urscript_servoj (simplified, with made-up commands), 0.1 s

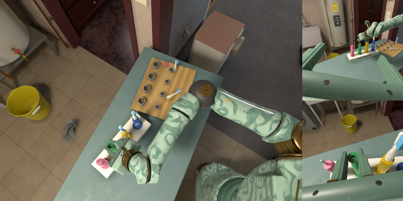R joints 105 27 -99 92 72 -103 -52, 673 -180 1041, 74 -34 -58, -42 -91 0, 20. L joints 15 62 24 136 -89 53 -42, 427 233 1208, 60 -79 -7, -78 -57 -28, 110. Torso joints 291. Base. Camera 487 -94 1781, 7 -35 -93, -99 -11 -3
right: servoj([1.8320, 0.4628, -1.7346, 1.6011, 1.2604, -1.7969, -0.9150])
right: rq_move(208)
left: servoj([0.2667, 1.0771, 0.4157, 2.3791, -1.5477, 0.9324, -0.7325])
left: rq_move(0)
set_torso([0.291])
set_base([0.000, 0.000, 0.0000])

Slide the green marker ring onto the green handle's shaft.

right: servoj([1.8207, 0.4619, -1.7397, 1.5998, 1.2469, -1.7893, -0.9103])
right: rq_move(255)
